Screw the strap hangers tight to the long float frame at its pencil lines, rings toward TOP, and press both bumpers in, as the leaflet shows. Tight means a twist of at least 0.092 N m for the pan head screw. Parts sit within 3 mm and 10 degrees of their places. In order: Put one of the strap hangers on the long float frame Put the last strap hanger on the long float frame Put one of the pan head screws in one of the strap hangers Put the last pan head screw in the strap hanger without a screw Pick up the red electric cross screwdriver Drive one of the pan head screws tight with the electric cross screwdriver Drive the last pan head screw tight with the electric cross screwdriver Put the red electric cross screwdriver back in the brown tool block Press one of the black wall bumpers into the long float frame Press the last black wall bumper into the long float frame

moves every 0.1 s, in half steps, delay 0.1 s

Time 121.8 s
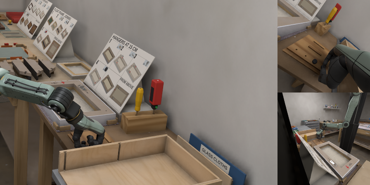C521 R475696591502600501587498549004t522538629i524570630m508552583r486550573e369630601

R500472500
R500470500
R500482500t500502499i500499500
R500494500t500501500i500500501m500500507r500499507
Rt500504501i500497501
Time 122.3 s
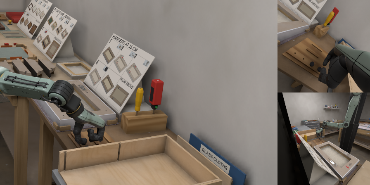C521 R474690591502600501587498549001t522540628i525567630m508552583r486550574e369630601

Rt500505501i500496501r500499505
Rt500505500i501495500
Rt500505500
R499496502t500497500i499507500
R499488502t500493500i498511500
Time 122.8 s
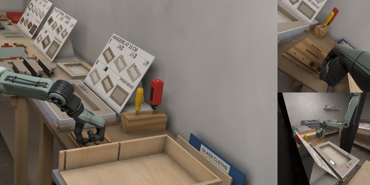C521 R475689591502600501587498549000t522546629i525563631m508552589r486548580e369630601

R499486502t500489501i498513500
R500490500t500491501i499510500
Rt500494500
Rt500498499
hold
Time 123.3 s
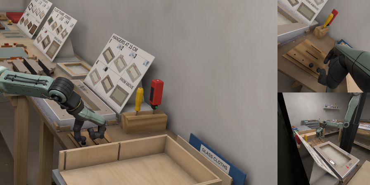C521 R474687591502600501587498549012t522534629i523579631m508552589r486548580e369630601

hold
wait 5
R500514500
R500528500
R499534502
R500532500500502500500
